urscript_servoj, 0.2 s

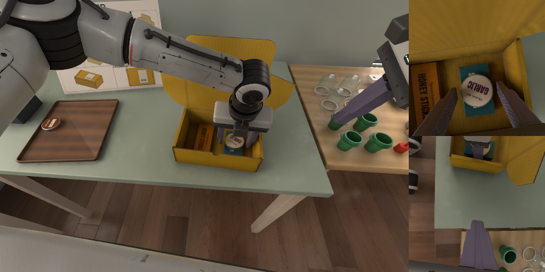R joints 122 59 -112 110 105 -78 -40, 462 -252 188, 18 13 -98, 98 -3 17, 0. L joints 99 4 -112 88 87 -68 85, 477 -33 32, 21 0 -98, 0 -100 0, 73. Torso joints 300. Base. Head 8 53. Camera 144 11 481, 60 9 -80, 15 -99 0
servoj([2.1315, 1.0305, -1.9496, 1.9261, 1.8271, -1.3609, -0.7046]) # right
rq_move(255) # right
servoj([1.7326, 0.0668, -1.9517, 1.5414, 1.5266, -1.1811, 1.4900]) # left
rq_move(111) # left
set_torso([0.300])
set_base([0.000, 0.000, 0.0000])
set_head([0.1483, 0.9195])

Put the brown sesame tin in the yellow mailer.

servoj([2.1280, 1.0326, -1.9521, 1.9307, 1.8219, -1.3555, -0.7025]) # right
servoj([1.7576, 0.0724, -1.9369, 1.5504, 1.5488, -1.1984, 1.4838]) # left
set_torso([0.303])
set_head([0.1468, 0.9190])
